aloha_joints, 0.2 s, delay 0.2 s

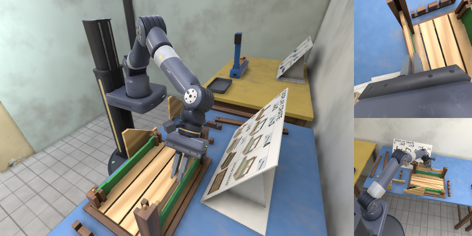R joints 32 62 47 -35 57 -105, 578 -456 890, -1 -57 -82, -100 2 0, 9. Torso joints 460. Base. Camera 735 -723 1293, -41 72 -56, 88 48 -3
[0.565, 1.085, 0.820, -0.619, 0.990, -1.830, 0.08, 0.460, 0.000, 0.000, 0.000]

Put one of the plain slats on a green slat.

[0.564, 1.110, 0.825, -0.629, 0.967, -1.811, 0.00, 0.460, 0.000, 0.000, 0.000]
